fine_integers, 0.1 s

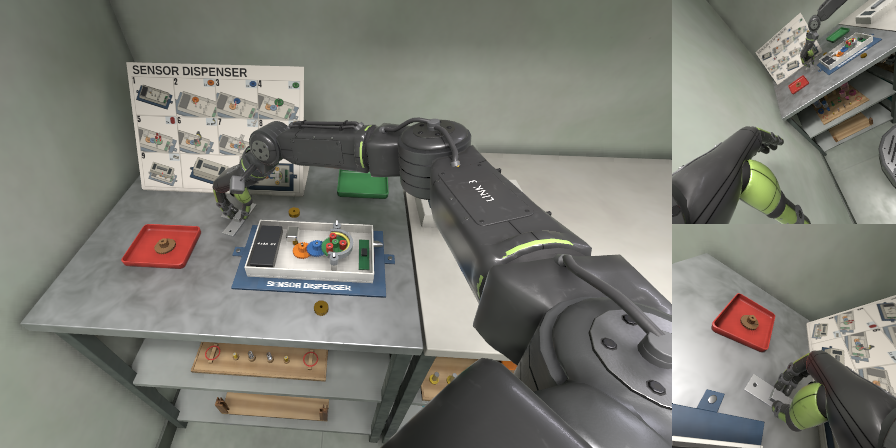R 656 -185 833, 1 1 -100, 82 58 2, 12, tips 15 34 124, 24 60 126, 6 61 125, -10 41 61, -21 40 55. L 268 415 1075, 0 0 -100, -85 53 0, 96, tips 15 12 123, 21 -106 124, 4 -106 125, -13 -107 122, -28 -104 102. Base. Head -36 45. Camera 88 -46 1343, 57 -41 -71, -59 -81 0
65607,-18546,83262,14438,27824,230,1164,1495,3388,12419,2353,6044,12565,619,6059,12508,-1000,4056,6056,-2132,4004,5517,26847,41491,107454,15276,-27422,-20,9600,1503,1197,12309,2110,-10565,12424,397,-10619,12530,-1254,-10691,12154,-2814,-10439,10221,0,0,0,-6276,7878

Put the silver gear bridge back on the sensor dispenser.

65191,-18826,86953,14319,27892,208,0,1595,4547,12089,2267,5470,12398,552,5511,12293,-1000,4156,5756,-2132,4104,5317,26803,41492,107468,15279,-27426,-13,9600,1502,1197,12309,2112,-10564,12424,395,-10617,12530,-1257,-10691,12154,-2815,-10438,10222,3,-3,-2,-6254,7876
